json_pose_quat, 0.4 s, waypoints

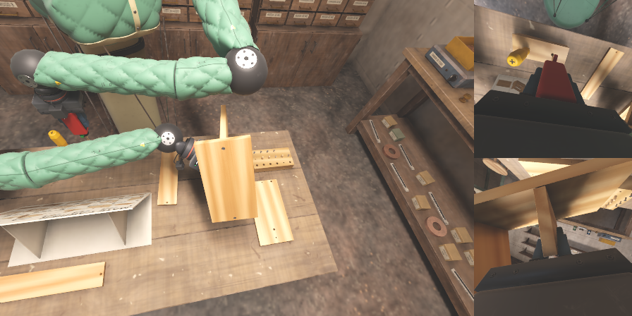R 697 70 210, 70 59 -39, -71 52 -48, 16. L 319 -256 234, -2 1 -100, 43 90 0, 42. Base. Camera 950 -182 868, -35 39 -85, 58 80 13
{"right": {"position": [0.697, 0.070, 0.210], "rotation": [0.552, -0.486, 0.677, 0.044], "gripper": 0.016}, "left": {"position": [0.319, -0.256, 0.234], "rotation": [0.010, -0.221, -0.975, -0.005], "gripper": 0.042}, "base": [0.000, 0.000, 0.000]}

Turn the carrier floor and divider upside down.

{"right": {"position": [0.680, 0.079, 0.220], "rotation": [0.485, -0.357, 0.756, 0.255], "gripper": 0.000}, "left": {"position": [0.319, -0.257, 0.235], "gripper": 0.032}}
